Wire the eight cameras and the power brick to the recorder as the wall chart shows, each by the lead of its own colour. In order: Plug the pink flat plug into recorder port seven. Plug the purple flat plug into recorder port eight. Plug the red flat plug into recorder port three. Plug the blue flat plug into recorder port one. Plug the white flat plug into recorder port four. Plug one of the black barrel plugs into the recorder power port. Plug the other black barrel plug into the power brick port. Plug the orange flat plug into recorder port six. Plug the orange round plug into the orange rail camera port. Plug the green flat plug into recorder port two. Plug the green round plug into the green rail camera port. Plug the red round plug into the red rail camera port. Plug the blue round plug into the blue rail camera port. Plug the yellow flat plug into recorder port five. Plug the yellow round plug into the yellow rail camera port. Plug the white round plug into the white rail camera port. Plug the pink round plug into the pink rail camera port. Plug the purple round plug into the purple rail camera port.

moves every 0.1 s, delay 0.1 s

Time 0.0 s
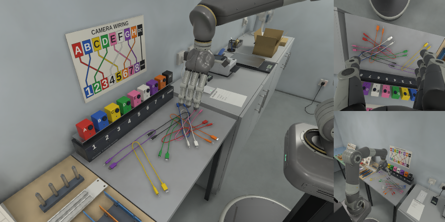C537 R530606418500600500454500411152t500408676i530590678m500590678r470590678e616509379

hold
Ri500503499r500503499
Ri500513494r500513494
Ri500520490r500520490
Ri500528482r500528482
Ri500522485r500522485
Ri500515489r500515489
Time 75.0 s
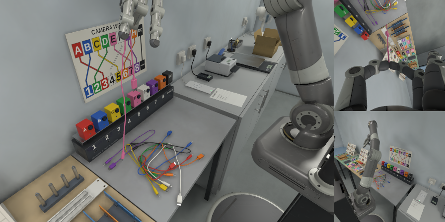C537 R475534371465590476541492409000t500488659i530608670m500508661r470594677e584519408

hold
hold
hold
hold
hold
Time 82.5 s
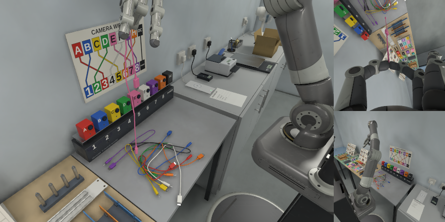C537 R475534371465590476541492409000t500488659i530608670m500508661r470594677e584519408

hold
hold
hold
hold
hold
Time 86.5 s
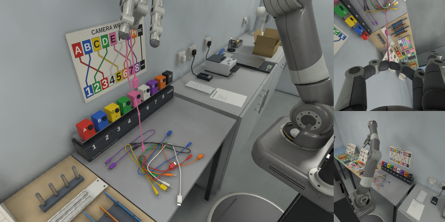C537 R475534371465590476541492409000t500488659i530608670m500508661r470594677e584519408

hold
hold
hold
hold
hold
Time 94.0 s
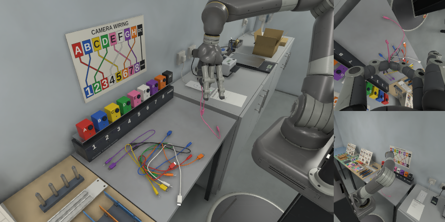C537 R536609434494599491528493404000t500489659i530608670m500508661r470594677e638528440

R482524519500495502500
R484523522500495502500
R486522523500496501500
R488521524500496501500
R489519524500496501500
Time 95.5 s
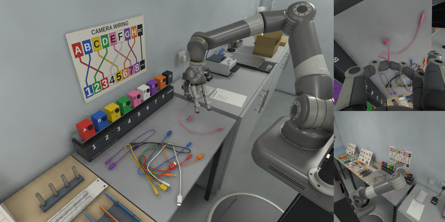C537 R534647457495599489552493415000t500489659i530608670m500508661r470594677e630547458

R518523492500497500500
R517523491500498500500
R516523491
R515524491500499500500e508509505
R514525490
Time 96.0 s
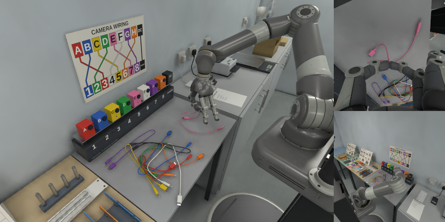C537 R542659453495599489555493416000t500489659i530608670m500508661r470594677e636550460

R514525490500499500500
R514525490
R513525491500499500500
R511523492
R506513495
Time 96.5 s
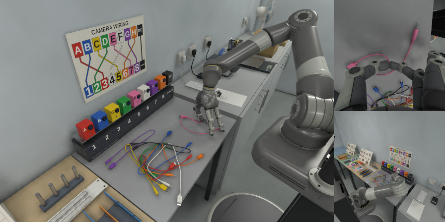C537 R549673447495599489556493417000t500489659i530608670m500508661r470594677e638555462

hold
hold
hold
R502507499e500506503
R503512498e500509505
R502509498
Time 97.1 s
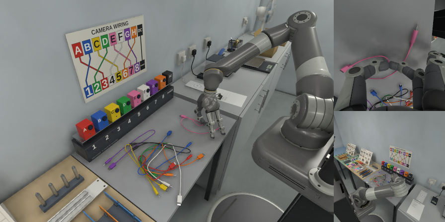C537 R550676447495599489556493417000t500489659i530608670m500508661r470594677e638557464

hold
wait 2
Rt500510493r500501499
Rt500504495i500504497m500492493r500508496
Rt500492498i500510493m500506497r500519490
Rt500485500i500509493m500517499r500521487
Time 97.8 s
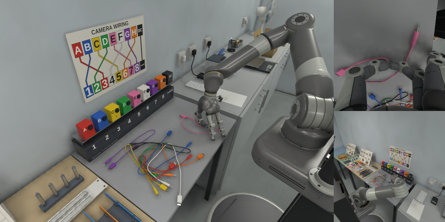C537 R550677446495599489556493417000t500488659i530609670m500508661r470598675e638557464

Rt500483501i500516487m500518500r500516490
Rt500487501r500513490
Rt500494500m500506500r500511491
Ri500505496r500507494
Ri500503497
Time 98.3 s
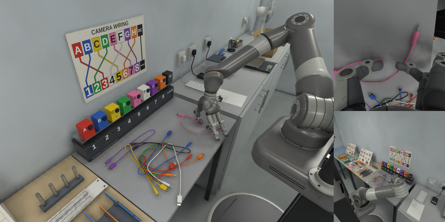C537 R550677446495599489556493417030t500472658i530623659m500526660r470622659e638557464

hold
Ri500501499
R501496500
R501492500
R500488500
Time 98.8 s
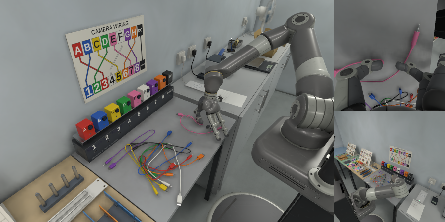C537 R551675447495599489556494417030t500472658i530625657m500526660r470625657e639556463

R499485500
R500480500
R500476500
R500474500
R500475500e507491492
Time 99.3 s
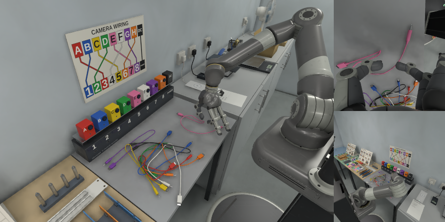C537 R551665446495599489556494417030t500472658i530625657m500526660r470625657e642549458

R500484500
hold
hold
hold
hold
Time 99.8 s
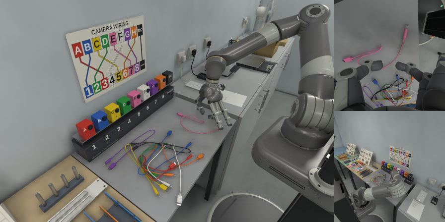C537 R550660447495599489556494417030t500472658i530625657m500526660r470625657e643548457

R498500502500502500500
R494501506500504500500t500503499i500498501m500496499r500498501
R488501511499510501500t500502500i500500499m500498500r500499500
R482502516499518503500t500503498i500498501m500495498r500498501
R477503521499528504500t500501500i500502499m500500501r500502499
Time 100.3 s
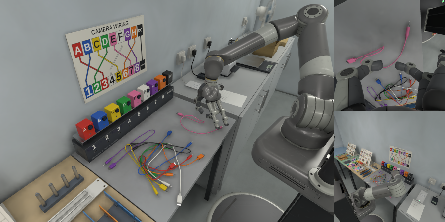C537 R546660450492599489546493411026t500473658i530623658m500523659r470623658e641550459

R473502525499537506500t500502499i500500501m500497499r500500501
R471502526500541507500t500500501i500501499m500501501r500501499e483486493
R471503525502542506500e468466480
R471504523503539506500m500502501e456461473
R472504524503535506500i500505496r500505496e455470476
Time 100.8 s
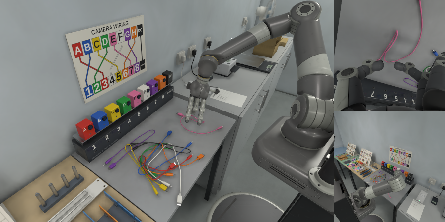C537 R531662464478598500475494403025t500474658i530621660m500523660r470621660e626540453

R477507522503526505500i500505496r500505496
R483512517502516503500
R490513509501508501500
R496510503
R500506500
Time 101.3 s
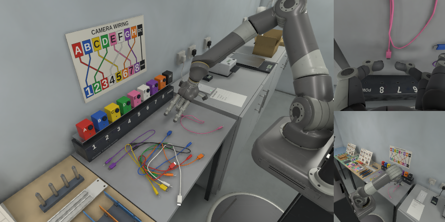C537 R521668473475596511443494418026t500474658i530625657m500523660r470625657e613539451

hold
R500500500
hold
hold
R500508500
R500516500
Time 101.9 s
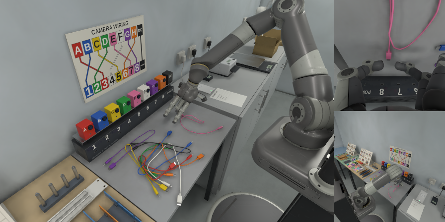C537 R521670473475596511444495418026t500474658i530625657m500523660r470625657e612539452

R500517500
R500514499
R501511500
R500509500
R500506500
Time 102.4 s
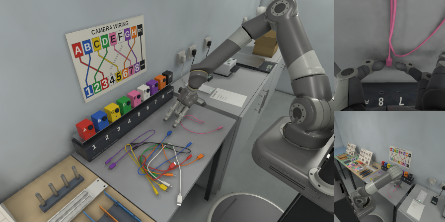C537 R521677473475596511444495418026t500474658i530625657m500524660r470625657e609542454

R500503500
hold
hold
Rt500505500m500496500
Rm500495500
Rt500505500m500495500
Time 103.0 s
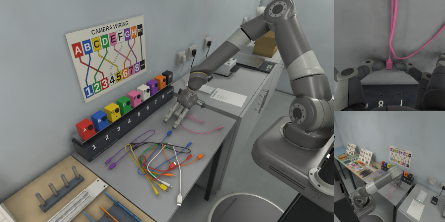C537 R521678473475596511444495418023t500476658i530625657m500522660r470625657e608543454

Rt500504500m500495500
Rt500503500m500495500
Rt500503500m500495500
Rt500504500m500495500
Rt500500499i500499501m500497499
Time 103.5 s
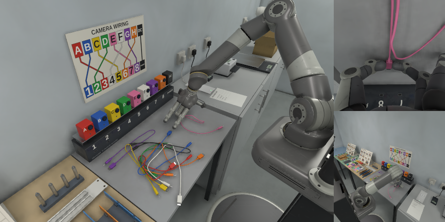C537 R521678473475596511444495418012t500481659i530625657m500516660r470625657e608543454

Rt500501498i500497503m500496497r500497502
R500499500t500503498i500496504m500494497r500496504
R500496500t500504498i500495504r500494505
R501493500r500493506
R500491500i500498502m500495498
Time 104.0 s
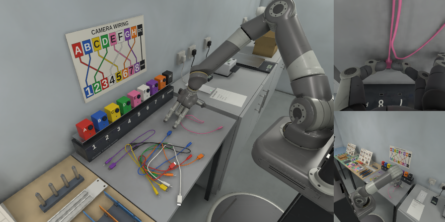C537 R521677473475596511444495418009t500481658i530619662m500514660r470620661e609542453

R500488500t500504498i500500499m500493497r500495504
R500485500t500505498i500501499
R500483499t500506497i500499501m500492496r500497502
R500483500i500493505m500491495r500497502
R500486500t500507497i500493505m500490495r500496503
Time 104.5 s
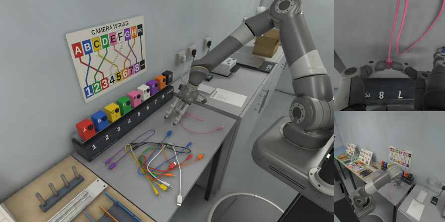C537 R521669472475596512444495418009t500481658i530617664m500514660r470614666e613538450

R500490500t500506497m500491496r500493504
R500494500t500505498i500493504m500493497r500492505
Ri500492505
Ri500492505m500492496r500493504
Ri500493504r500494503
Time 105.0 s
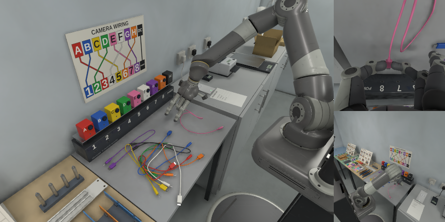C537 R521665472475596511444495418009t500482658i530605671m500514661r470605672e614537450

Rt500505497i500496502m500491495
R499497500t500508495m500487492r500497501
R496494500i500498501m500486492r500496502
R486494500500498500500t500509495i500497501r500496502e496505503
R474498499500496500500e487512508
